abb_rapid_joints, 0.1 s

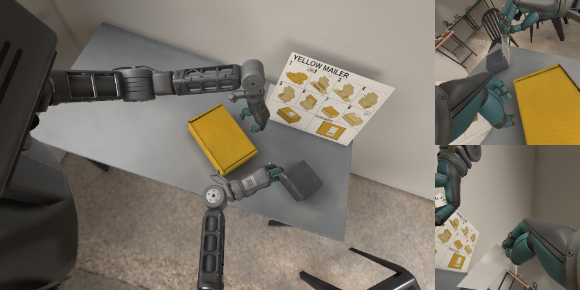R joints 48 37 -78 102 128 67 -80, 648 -116 205, 90 -6 -43, 43 5 90, 0, tips 9 49 119, 24 49 125, 6 56 127, -10 43 56. L joints 55 8 -31 60 47 -87 -37, 659 93 148, -10 17 -98, -46 86 20, 36, tips 15 -21 124, 24 -72 125, 6 -72 125, -10 -40 66. Torso joints 310. Base. Camera 310 -165 913, 25 26 -93, 91 -38 14
T_ROB_R: MoveAbsJ [47.8,37.5,-78.3,101.5,128.5,66.5,-80.3], vmax, fine, tool0;
T_ROB_R: g_MoveTo 0.0;
T_ROB_R: Set_thumb [9.5,48.7,119.4];
T_ROB_R: Set_index [24.3,48.9,124.8];
T_ROB_R: Set_middle [6.1,56.2,127.4];
T_ROB_R: Set_ring [-10.0,43.4,56.0];
T_ROB_L: MoveAbsJ [55.3,7.8,-31.0,60.1,46.8,-87.2,-36.7], vmax, fine, tool0;
T_ROB_L: g_MoveTo 36.2;
T_ROB_L: Set_thumb [15.0,-21.3,124.1];
T_ROB_L: Set_index [23.9,-72.4,125.0];
T_ROB_L: Set_middle [5.9,-72.5,125.3];
T_ROB_L: Set_ring [-9.9,-40.3,65.9];
Set_torso [309.7];
Set_base [0.0,0.0,0.0];

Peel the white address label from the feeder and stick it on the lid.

T_ROB_R: MoveAbsJ [46.9,30.0,-79.2,100.7,127.0,73.0,-83.6], vmax, fine, tool0;
T_ROB_R: Set_thumb [20.0,75.5,103.5];
T_ROB_R: Set_index [17.4,30.7,115.1];
T_ROB_R: Set_middle [4.7,32.9,112.3];
T_ROB_R: Set_ring [-10.0,43.5,56.0];
T_ROB_L: MoveAbsJ [55.8,8.3,-27.8,57.1,54.7,-86.8,-50.9], vmax, fine, tool0;
T_ROB_L: Set_thumb [15.1,-21.1,124.1];
T_ROB_L: Set_index [24.0,-72.6,125.0];
T_ROB_L: Set_middle [5.9,-72.4,124.7];
T_ROB_L: Set_ring [-9.9,-40.3,66.0];
Set_base [-0.1,0.0,0.0];
